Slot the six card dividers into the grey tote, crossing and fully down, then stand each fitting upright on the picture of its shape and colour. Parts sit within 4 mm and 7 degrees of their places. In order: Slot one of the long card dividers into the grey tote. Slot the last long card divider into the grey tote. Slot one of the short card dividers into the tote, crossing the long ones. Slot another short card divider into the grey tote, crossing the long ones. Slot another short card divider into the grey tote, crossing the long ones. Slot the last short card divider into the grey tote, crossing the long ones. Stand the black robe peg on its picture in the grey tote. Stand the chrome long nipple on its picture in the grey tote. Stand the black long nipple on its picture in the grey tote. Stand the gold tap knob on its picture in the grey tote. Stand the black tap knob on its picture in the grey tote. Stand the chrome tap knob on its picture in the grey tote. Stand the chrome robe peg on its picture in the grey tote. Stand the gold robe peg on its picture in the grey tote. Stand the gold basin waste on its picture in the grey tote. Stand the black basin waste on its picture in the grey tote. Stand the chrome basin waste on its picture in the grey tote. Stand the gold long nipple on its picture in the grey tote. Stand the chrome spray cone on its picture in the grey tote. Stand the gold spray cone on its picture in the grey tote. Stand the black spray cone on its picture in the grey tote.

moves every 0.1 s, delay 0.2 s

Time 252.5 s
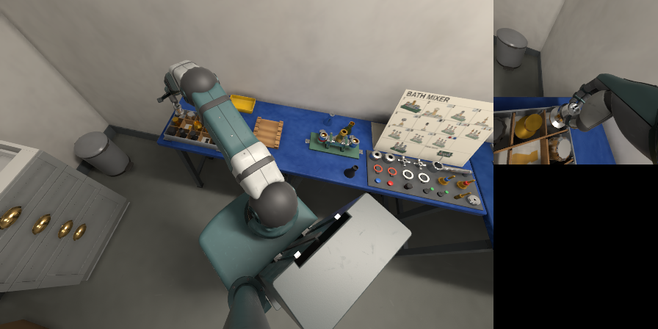C561 R409680445500600500445500584025t515526624i522566625m504566626e470583360 E462562

R501520501
R500520500
R500518499
R500513500
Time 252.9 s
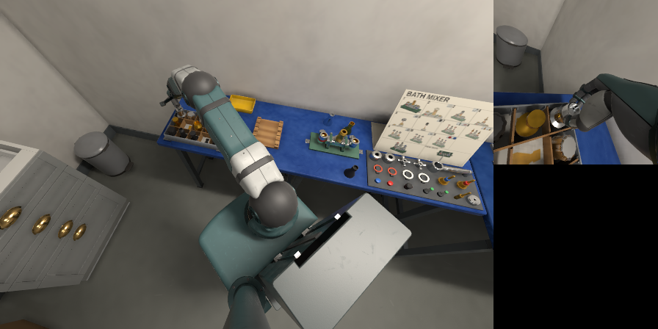C561 R409687445500600500445500584025t515526624i522566625m504566626e469587361 E462562

R500508500
R500503500
hold
hold
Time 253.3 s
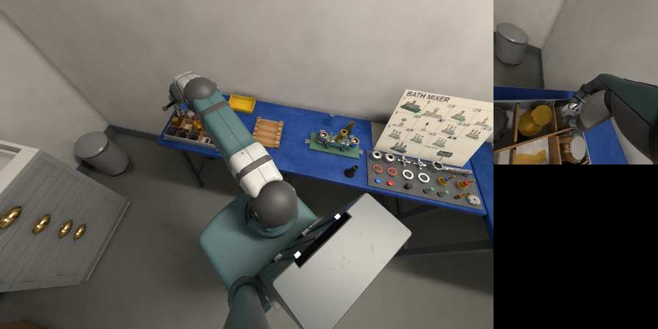C561 R409693445500600500445500584025t515526624i522566625m504566626e469591362 E462562

R500501500t501508499i499495499m500497499
Rt500501500i500500501m500499500
Rt500498500i500502500m500502500
Rt500496500i500504500m500504500
Rt500493499i500508499m500509499
Rt500494500
Rt500498500i500504500m500504500
